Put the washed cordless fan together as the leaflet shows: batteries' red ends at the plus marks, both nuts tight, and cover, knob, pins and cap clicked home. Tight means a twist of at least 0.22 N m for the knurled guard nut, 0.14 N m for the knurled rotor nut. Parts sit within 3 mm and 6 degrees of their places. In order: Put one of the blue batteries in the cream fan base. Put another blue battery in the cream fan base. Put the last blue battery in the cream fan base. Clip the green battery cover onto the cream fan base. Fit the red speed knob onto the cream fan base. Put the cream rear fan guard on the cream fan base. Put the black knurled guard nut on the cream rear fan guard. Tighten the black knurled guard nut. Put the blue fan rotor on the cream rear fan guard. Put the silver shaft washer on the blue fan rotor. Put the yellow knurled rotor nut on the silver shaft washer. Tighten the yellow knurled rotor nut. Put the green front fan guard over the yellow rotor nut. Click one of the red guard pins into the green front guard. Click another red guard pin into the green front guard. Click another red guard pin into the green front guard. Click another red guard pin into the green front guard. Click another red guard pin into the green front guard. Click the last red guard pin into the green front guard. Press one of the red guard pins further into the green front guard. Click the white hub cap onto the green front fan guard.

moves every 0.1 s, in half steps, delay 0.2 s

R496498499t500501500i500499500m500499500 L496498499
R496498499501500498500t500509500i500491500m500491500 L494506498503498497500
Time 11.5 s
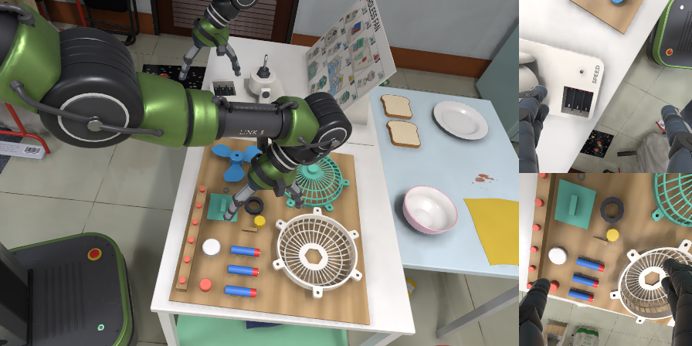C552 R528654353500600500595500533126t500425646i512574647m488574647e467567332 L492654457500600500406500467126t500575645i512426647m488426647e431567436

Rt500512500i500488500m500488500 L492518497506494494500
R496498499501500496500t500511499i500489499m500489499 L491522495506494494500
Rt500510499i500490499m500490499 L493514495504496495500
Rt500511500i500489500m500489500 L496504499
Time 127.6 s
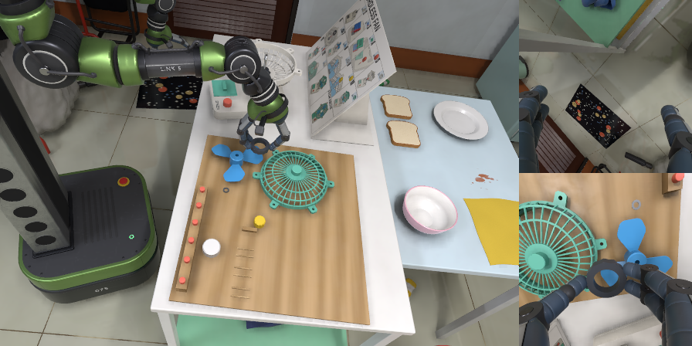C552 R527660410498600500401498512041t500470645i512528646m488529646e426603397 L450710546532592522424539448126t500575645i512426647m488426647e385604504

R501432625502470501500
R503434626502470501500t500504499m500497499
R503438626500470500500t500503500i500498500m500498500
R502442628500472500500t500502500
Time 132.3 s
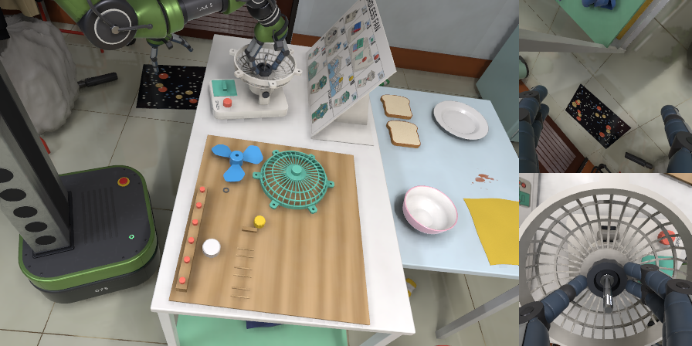C552 R529656473499600499406499467041t500471645i512529647m488529646e443596417 L450710546532592522424539448126t500575645i512426647m488426647e385604504

R498498499500556500500t500505499i500495499m500495499
R499498497499586502500i500496499
R499498497502614501500t500504499m500497499
R499498497502632501500t500503500m500497500
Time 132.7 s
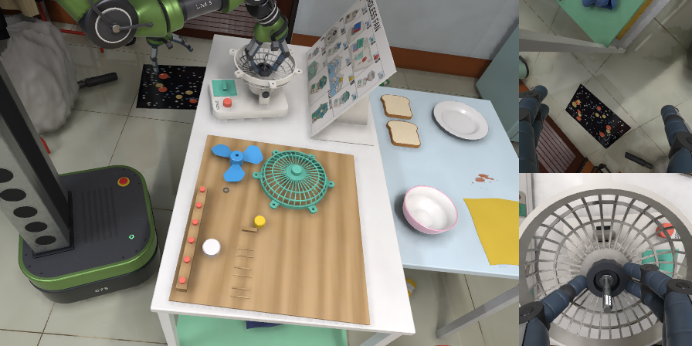C552 R529656473499600500401499489041t500471645i512528646m488529646e444595419 L450710546532592522424539448126t500575645i512426647m488426647e385604504

R499498497501640498500i500497500
R499496497501642498500t500504500
R499496497501642498500t500504499
R499496497503642499500t500503499i500498499
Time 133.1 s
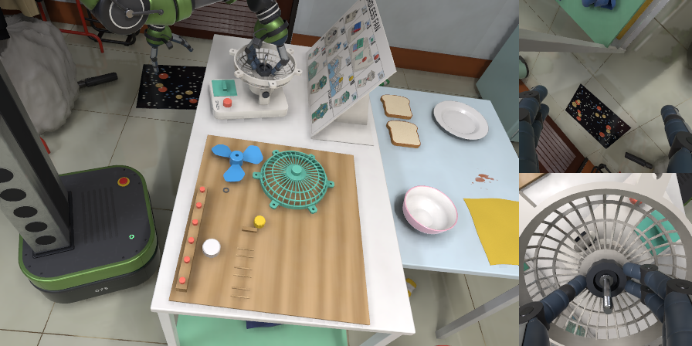C552 R529657473499600502420498559041t500470646i512528647m488529646e451589428 L450710546532592522424539448126t500575645i512426647m488426647e385604504

R499496497503642499500i500499499m500498499
R497496497503642499500t500502500m500499500
R495496496504640501500t500503500m500499500
R494496498506640502500t500506499i500497500m500497500
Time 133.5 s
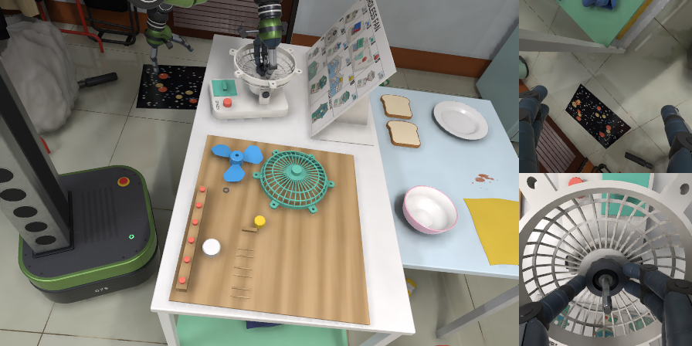C552 R529657473503600504489496599042t500469645i512528646m488528646e462578435 L450710546532592522424539448126t500575645i512426647m488426647e385604504

R494496498505640504500t500507499
R494496498505642504500t500506499
R494496498507642505500t500505499i500499500m500499500
R496498501507642505500t500504500m500500499
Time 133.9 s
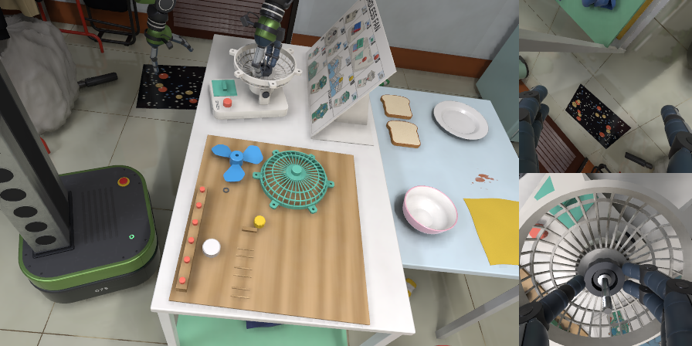C552 R529657473506600503565493576041t500469646i512527646m488527647e473568437 L450710546532592522424539448126t500575645i512426647m488426647e385604504

R496498501506640506500t500503500i500500499
R497498501504640506500
R498498499504640506500i500501500
R498498499505640504500t500503499i500499500m500499500
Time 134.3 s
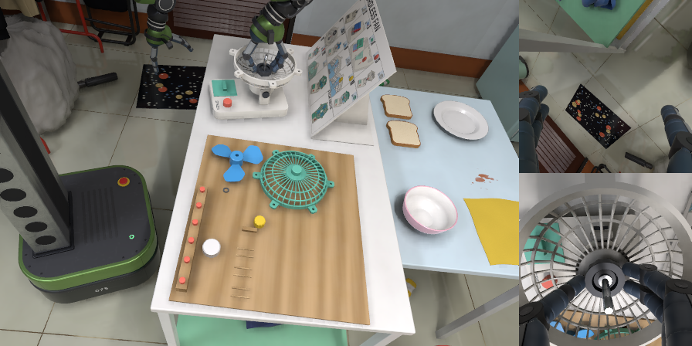C552 R529657474506600501600494502042t500469646i512527646m488528646e472573430 L450710546532592522424539448126t500575645i512426647m488426647e385604504

R498498499503640503500t500504499i500498500m500498500
R498498499503640503500t500505499m500497500
R498498499503640503500
R499500497504640501500
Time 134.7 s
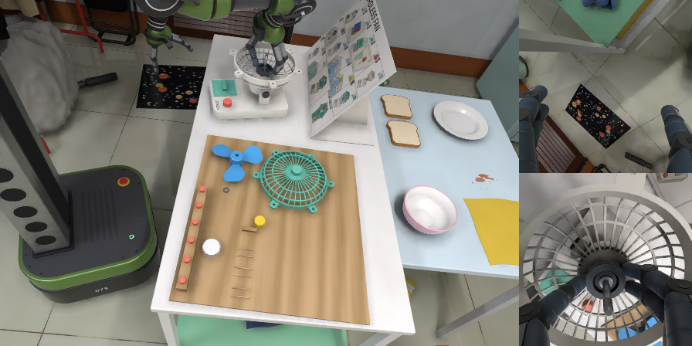C552 R529657474504600498569496428042t500470646i512528646m488529646e463584421 L450710546532592522424539448126t500575645i512426647m488426647e385604504

R499500497502640501500t500503499m500497500
R499500497503640499500i500499500
R498498499503636499500t500502500m500498500
R498498499503614497500
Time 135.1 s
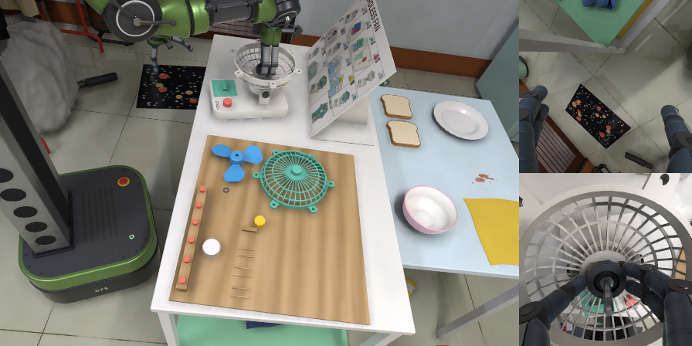C552 R530657474500600497494497400041t500470645i512528646m488529647e452593416 L450710546532592522424539448126t500575645i512426647m488426647e385604504

R498498499501588496500m500497500
R498500499501558498500t500501500i500499500m500498500
R498500499499536497500
Ri500499500
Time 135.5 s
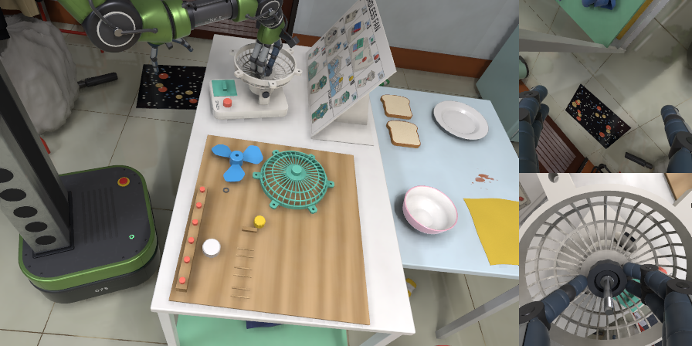C552 R530657473499600499435498424042t500471646i512528646m488530647e445596415 L450710546532592522424539448126t500575645i512426647m488426647e385604504

R497500501498506499500
Ri500499500
hold
R498500499
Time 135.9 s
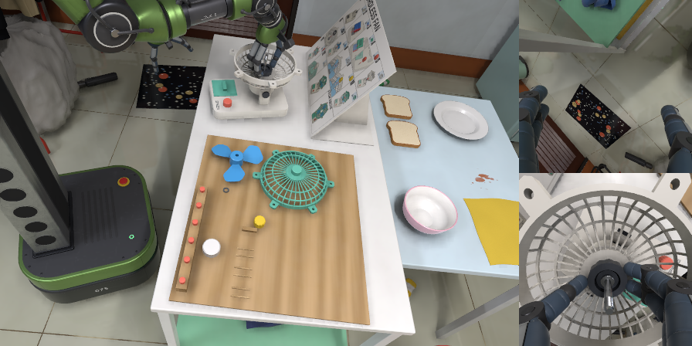C552 R530656474499600499427499432042t500471646i512529647m488530647e445596415 L450710546532592522424539448126t500575645i512426647m488426647e385604504

hold
Rt500499500i500499500m500499500
R498500499498496499500t500497500i500502500m500501500
R498500499498490499500t500495500i500504500m500503500
R498500499497480501500t500495500i500504500m500503500
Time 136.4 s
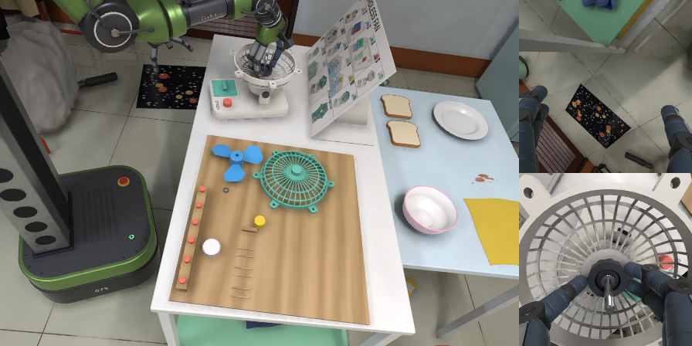C552 R530656474499600499427499432044t500470646i512530647m488531647e445596415 L450710546532592522424539448126t500575645i512426647m488426647e385604504

R496500499499462502500i500504500m500503500
R496498499499440502500i500502500
R497498497500414500500
R497498497500390500500
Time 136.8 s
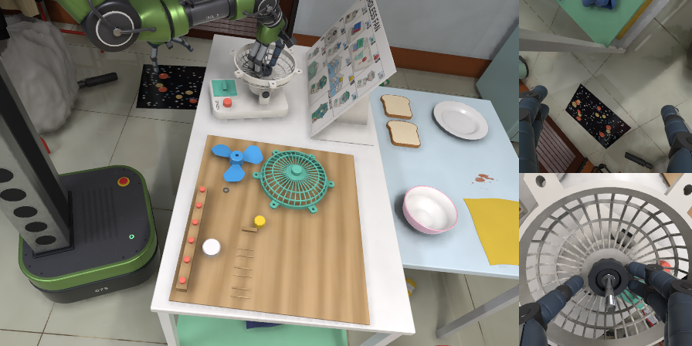C552 R529657474499600498442498419052t500465646i512534647m488534647e446595415 L450710546532592522424538448126t500575645i512426647m488426647e385604504

R498498499500374500500
R498498499500366500500
R497498501500364500500
R496496499502364501500
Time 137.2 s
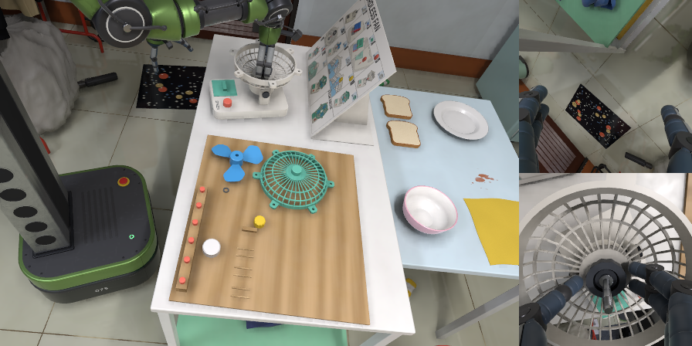C552 R529657474501600497506497400052t500465646i512534647m488535647e454591417 L450710546532592522424539448126t500575645i512426647m488426647e385604504

R496496499500364500500
R496496499500364500500
R496496499499364497500
R495496496499364497500
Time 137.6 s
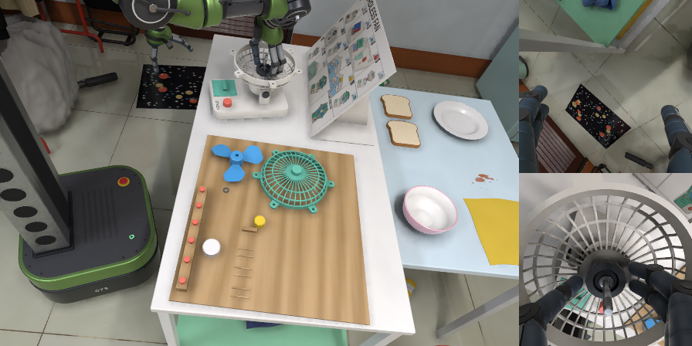C552 R529657474504600499576496435052t500465646i512534647m488535647e465582423 L450710546532592522424539448126t500575645i512426647m488426647e385604504

R495496496497364497500
R495496496496364499500
R495494496494364498500
R495494496494364498500
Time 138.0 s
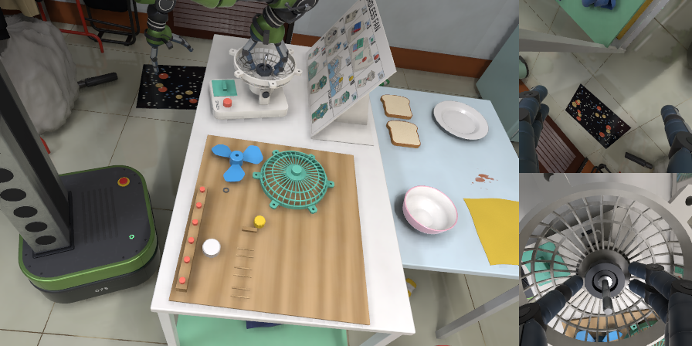C552 R529657474507600502599493510052t500465646i512534647m488535647e473571431 L450710546532592522424538448126t500575645i512426647m488426647e385604504

R495496496492364497500
R497498497492364497500
R498498495492364497500
R499498496494364498500
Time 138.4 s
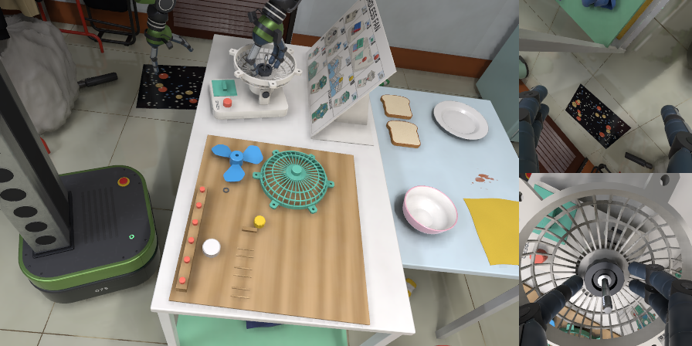C552 R529657474505600504562494578052t500465646i512534647m488535647e471569437 L450710546532592522424538448126t500575645i512426647m488426647e385604504

R499498496494364500500
R501500496494364500500
R501500498494364500500
R501500498496364499500
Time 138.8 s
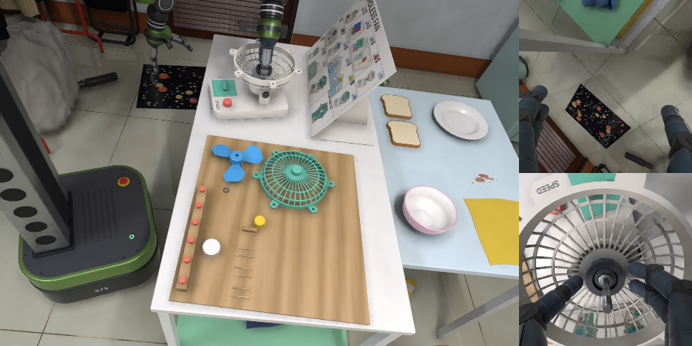C552 R529656473501600504487496599053t500465646i512534647m488535647e461579435 L450710546532592522424539448126t500575645i512426647m488426647e385604504

R499498497496364499500
R499498497498364499500
R501498498498364499500
R501498498501364498500
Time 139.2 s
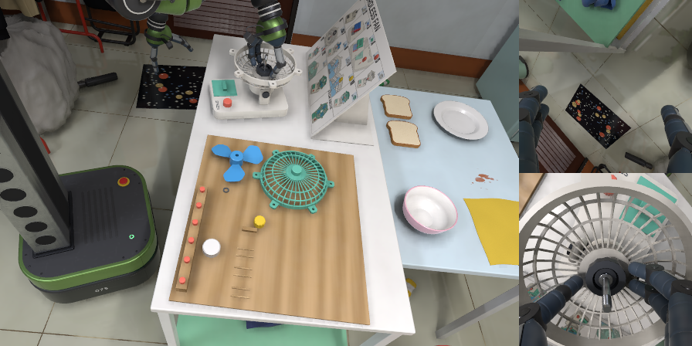C552 R529657473498600501419498559053t500465646i512534647m488535647e451589427 L450710546532592522424539448126t500575645i512426647m488426647e385604504

R501498498501376498500
R501500498501400496500
R500500500503430499500
R500500500503456499500
